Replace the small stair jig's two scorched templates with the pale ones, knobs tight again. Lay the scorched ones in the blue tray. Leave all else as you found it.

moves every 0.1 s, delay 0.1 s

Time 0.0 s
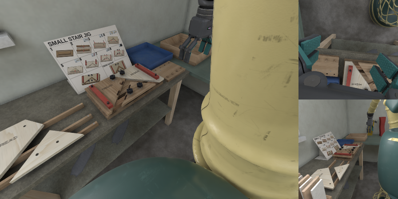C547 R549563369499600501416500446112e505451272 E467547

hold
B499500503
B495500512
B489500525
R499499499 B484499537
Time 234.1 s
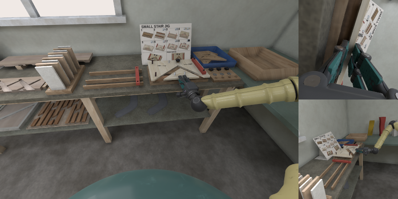C545 R556613409483500599500400500011e657548309 E498545

R499500500500499500508
hold
hold
R500500496
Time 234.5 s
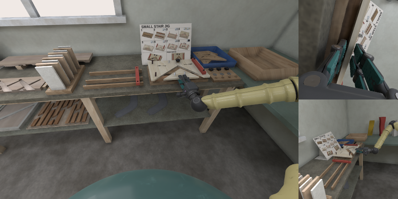C545 R555613409482500598500400500019e657548309 E498545

R501499492
R501499486
R502499482
R501499480498502501500
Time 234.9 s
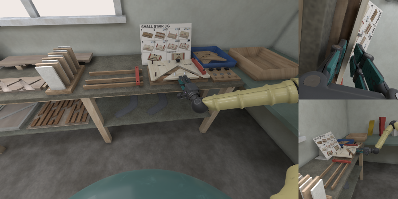C545 R556613405482500598500400500020e658548307 E498545

R499498482496504503500
R493495486493506505500
R487492490490509507500
R481487495489511508500
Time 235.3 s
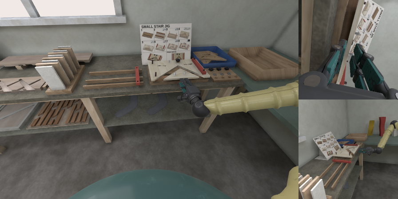C545 R555612398487505599505400506020e659547305 E498545

R474484500488512509500
R470482502487512509500
R468481502487512509500
R468481503488511509500e466479525
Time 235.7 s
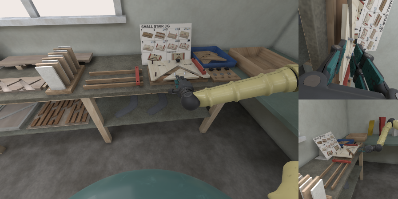C545 R545606397502522598520404521020e648538315 E498545

R469482503488511509500
R469483503488512509504
R468484504488512509500
R468486505487511509500
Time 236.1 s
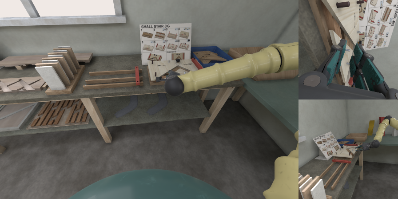C545 R532599398514540591537413533020e633529326 E498545

R470489507487511510500
R470490508488511509503
R468493509488511509500
R467494510488511509504
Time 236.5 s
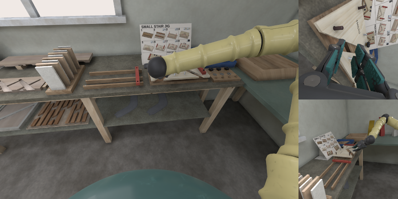C545 R519594401521559578554426540027e619524334 E498545

R468496511488511509500e470504518
R469499512488511509505
R469501514488510509500
R468501515488510509505
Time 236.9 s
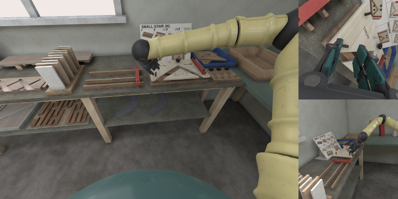C545 R505592406524575562571443542036e606524342 E498545

R468501515488511509500
R468502515489511509505
R470503515489511509500
R474506515488511510500
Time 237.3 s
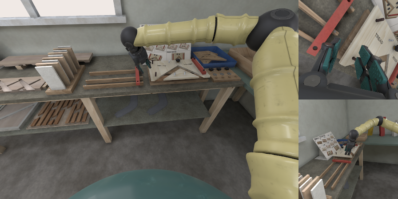C545 R491593412522588543584461538046e592528349 E498545

R479509515488511510503e479522514
R485512515489511509500
R490514514489511509500
R493513511489510509500
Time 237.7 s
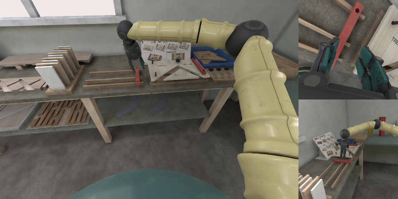C545 R482596419515596523594479528049e583537354 E498545

R496512509489510509500
R498510507490510508500
R499507505492508507500
R500504503495505504500
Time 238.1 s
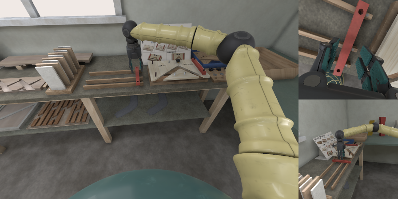C545 R480601423504600505599495515049e580545357 E498545

hold
hold
hold
hold
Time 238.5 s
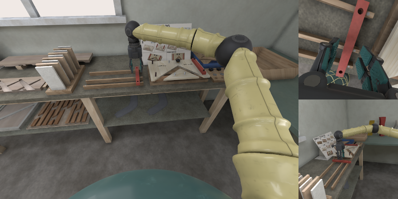C545 R480602424500600500599500511049e580547358 E498545

hold
R499506500500500500494
R499513500500500501487
R500519500
R500519500500500500497
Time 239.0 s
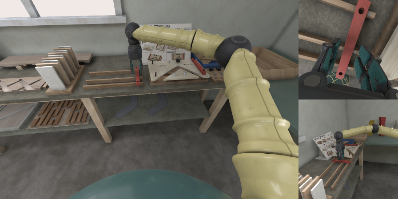C545 R480605424500600500599500511036e581549358 E498545

R500514500
R499509500
R500504500
hold
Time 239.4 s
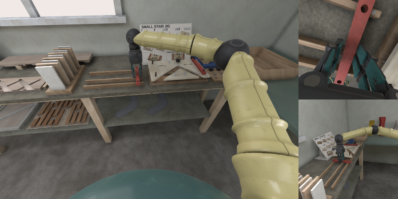C545 R480612424500600500599500511033e581552359 E498545

R500499500500500500484
hold
hold
hold
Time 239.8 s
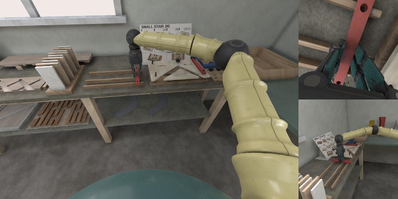C545 R480612424500600500599500511023e581552359 E498545

hold
R500500499500500500490
hold
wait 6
R500492500
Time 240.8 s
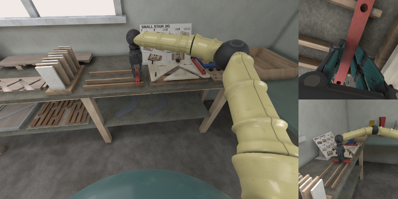C545 R480612424500600500599500511023e581552359 E498545

R500484500
R500477500
R501475500
R503477501
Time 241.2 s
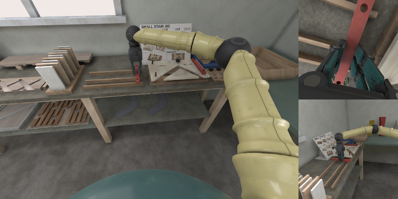C545 R480606424500600500599500511023e581549358 E498545

R506480503e501495499
R511482505
R515485506
R524488509
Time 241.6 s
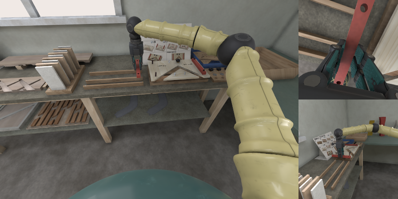C545 R483597425500600500599500511023e582546357 E498545

R533493512
R540498515
R539500515
R533503513
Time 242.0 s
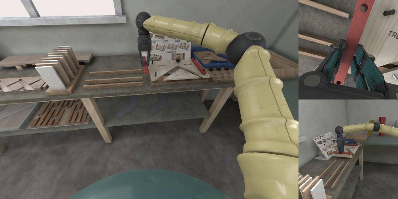C545 R496594430500600500599500511023e590544355 E498545

R525506510
R518506507
R511505504
R505502501
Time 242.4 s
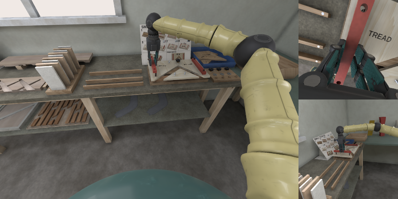C545 R508596435500600500599500511023e596546353 E498545

hold
hold
R500502500
R501505500
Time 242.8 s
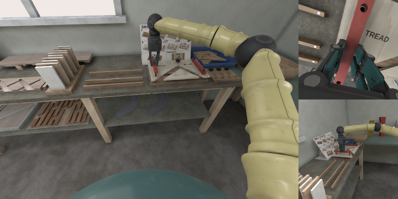C545 R509597435500600500599500511023e597546353 E498545

R501507500
R500508500
R499511500
R499514500e501510502
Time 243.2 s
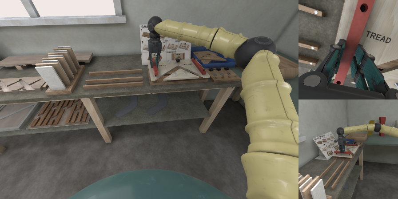C545 R509600435500600500599500511023e597548353 E498545

R500513500
R500510500
hold
hold
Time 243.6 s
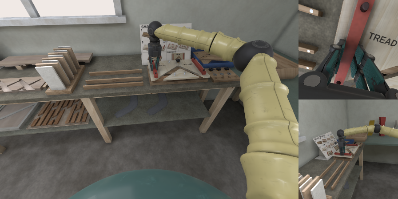C545 R509605435500600500599500511023e598551354 E498545

hold
R500500500
R500500500500500500515
hold
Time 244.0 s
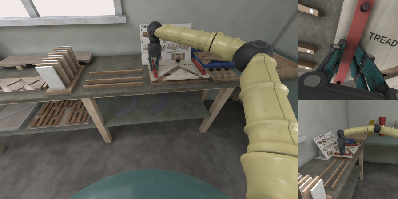C545 R509605435500600500599500511023e598551354 E498545

hold
hold
R500498499
R500490500
R500482500500501500500
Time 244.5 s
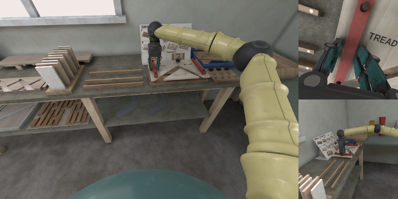C545 R509605435500600500599500511038e598551354 E498545

R502478500
R508480499500501500500
R522485499500502500500
R536491499500502500503
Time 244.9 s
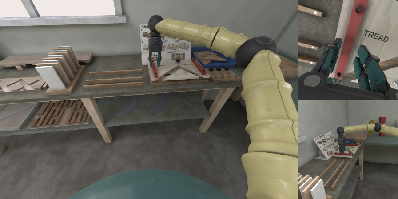C545 R511597435500600500600500509038e599547352 E498545

R547496499
R552499499499501500500e535504485
R554500499499502500496e535505484
R555500499500502500495e535505483
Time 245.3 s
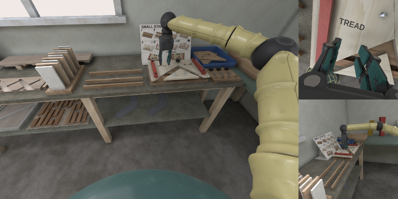C545 R530595435500600500600500507041e612546347 E498545

R555499498
R554499498500501499500
R554500499500502499500
R554500499
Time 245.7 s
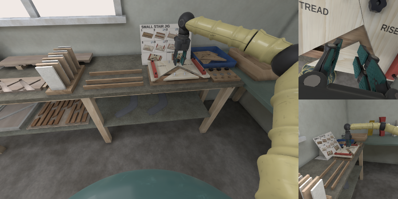C545 R554595434500600500600500505036e626548338 E498545

R555499498499501500500e526506482
R555500498499502500500e524507483
R554501498e523505482
R554499498500501499503e521503482
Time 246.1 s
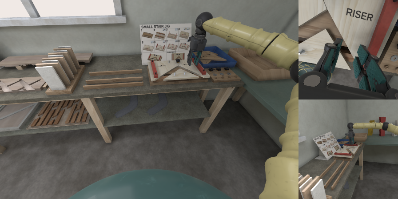C545 R577595433499600500600501502036e638550330 E498545

R554499498500501499500e520504482
R554500499500502499500
R554501499500502499496
R550503498
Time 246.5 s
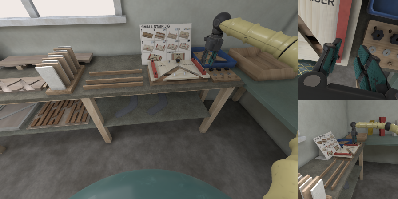C545 R601595433500600500600500500039e647552322 E498545

R539509498500501500500
R526516499500502500500
R514523500500502499500
R506526499
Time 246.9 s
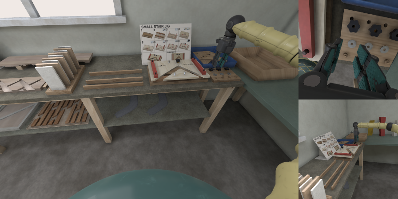C545 R619599432499600500600501498035e652554317 E498545

R502521499500501499500
R500514499
R499507500
hold
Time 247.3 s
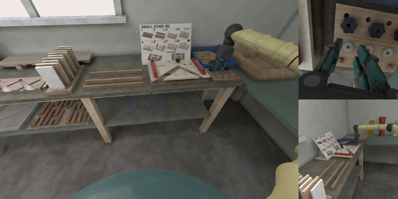C545 R621608432500600499600500497035e653557316 E498545

hold
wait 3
R499498500
hold
hold
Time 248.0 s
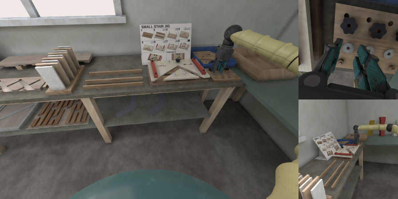C545 R621609432500600499600500497035e653557316 E498545

hold
R499507499e502506498
R499514499e503510497
R499515499
